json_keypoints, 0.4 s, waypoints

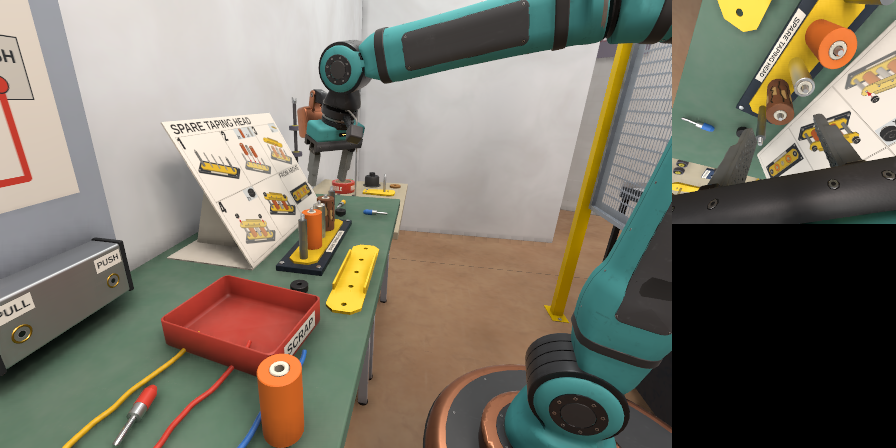R 546 -152 143, 22 -21 -95, 69 72 0, 66. Camera 377 552 303, 19 -92 -35, -98 -21 0
{"arm": {"points": [518.6, -126.8, 257.5, 516.0, -183.4, 143.4, 575.1, -121.4, 143.4]}}

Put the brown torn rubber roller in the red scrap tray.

{"arm": {"points": [522.3, -143.4, 186.9, 528.0, -203.0, 74.4, 581.7, -136.2, 74.4]}}
